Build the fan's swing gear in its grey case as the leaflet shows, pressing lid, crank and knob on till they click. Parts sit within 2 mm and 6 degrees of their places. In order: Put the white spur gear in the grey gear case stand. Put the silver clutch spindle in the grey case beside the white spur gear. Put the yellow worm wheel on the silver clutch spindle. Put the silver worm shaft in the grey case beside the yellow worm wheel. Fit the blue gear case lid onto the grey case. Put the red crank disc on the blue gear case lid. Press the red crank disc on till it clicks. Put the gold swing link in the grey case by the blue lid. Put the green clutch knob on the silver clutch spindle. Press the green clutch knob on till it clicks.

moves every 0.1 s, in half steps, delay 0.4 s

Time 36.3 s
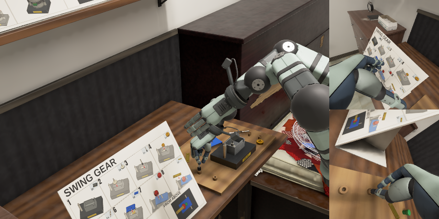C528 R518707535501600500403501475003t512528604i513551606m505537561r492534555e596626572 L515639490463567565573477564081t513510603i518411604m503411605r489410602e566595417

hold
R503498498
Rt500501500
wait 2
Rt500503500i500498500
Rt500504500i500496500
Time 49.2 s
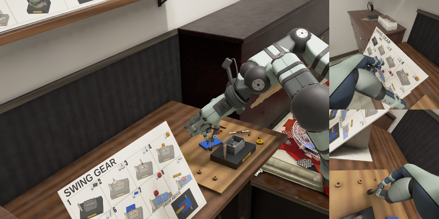C528 R531689549500598482400499496000t513532604i514546605m505537556r492535549e615618588 L515639490463567565573477564081t513510603i518411604m503411605r489410602e566595417

R562528536513496502500
R538548522512496500500
R519554510509496500500
R508546502
R503530498503498501500
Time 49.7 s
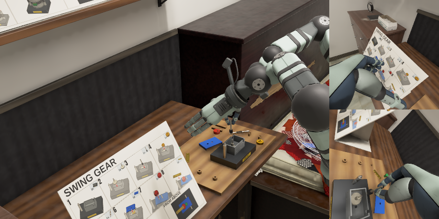C528 R550685561498600494400498491000t513532604i514546605m505537556r492535549e633614596 L516638490463567565573477564081t513510603i518411604m503411605r489410602e566595417

hold
hold
hold
hold
hold
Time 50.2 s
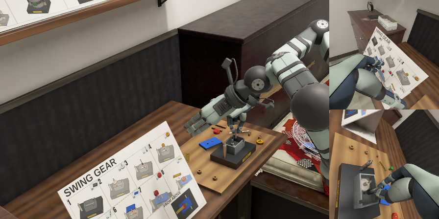C528 R552695562498600499401498488000t513532604i514546605m505537556r492535549e632618598 L515639490463567565573477564081t513510603i518411604m503411605r489410602e566595417

hold
R502500499
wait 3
R500500500499500503500
R500504500497500504500
R502508499496500505500
R502508499
R501510502499500503500
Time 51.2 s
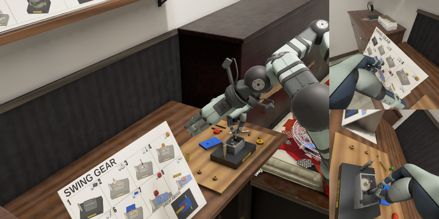C528 R552695562498600499401498488000t513532604i514546605m505537556r492535549e632618598 L515639490463567565573477564081t513510603i518411604m503411605r489410602e566595417

R502510499
R502510499
R502510499
R502510499
R502510499
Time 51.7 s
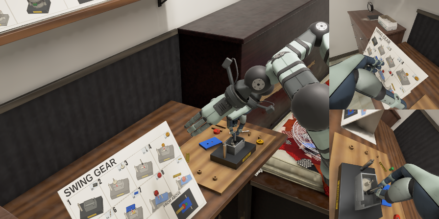C528 R552698562495600497401495488000t513532604i514546605m505537556r492535549e632620600 L515639490463567565573477564081t513510603i518411604m503411605r489410602e566595417

R502506499
R502502499
hold
hold
Rt501503499i500498499
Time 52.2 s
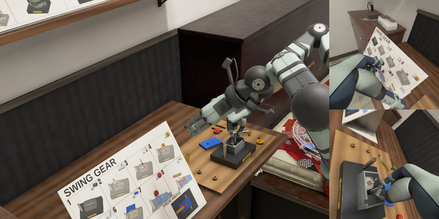C528 R552700562495600497401495488000t513532604i514546605m505537556r492535549e631622600 L515639490463567565573477564081t513510603i518411604m503411605r489410602e566595417

Rt500499500i500499500
Ri500501500
Rt500499500
Rt500499500i500501500
Rt500499500i500502500
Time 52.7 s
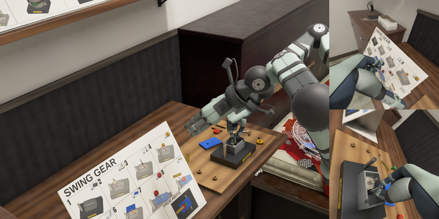C528 R552701562495600497401495488000t513531604i513547605m505537556r492535549e631622600 L515639490463567565573477564081t513510603i518411604m503411605r489410602e566595417

Rt500495500i499505500
Rt500492500i499509500m500500502r500499503
Rt500489500i499511500m500501503r500499504
Rt500488500i500512500m500501503r500499505
Rt500490500i500510500m500501503
Rt500494500i500506500m500500502r500500502
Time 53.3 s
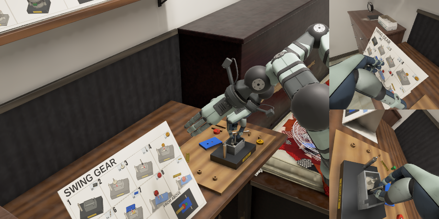C528 R552700562495600497401495488005t513526604i513552605m505537556r492535550e631622600 L515639490463567565573477564081t513510603i518411604m503411605r489410602e566595417

Rm500499503r500500501
Rr500500501
Rm500499502
hold
R502498499
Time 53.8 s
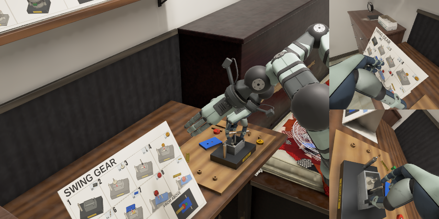C528 R552700562495600497401495488025t513514604i513565605m505537562r492534555e631622600 L515639490463567565573477564081t513510603i518411604m503411605r489410602e566595417

R502496499
R505478502500496500500
R513450507502488499500
R536444519503480498500
R565468537503476496500e584512526
R583506550503472496500
R584538551503472496500
R576558545503474496500
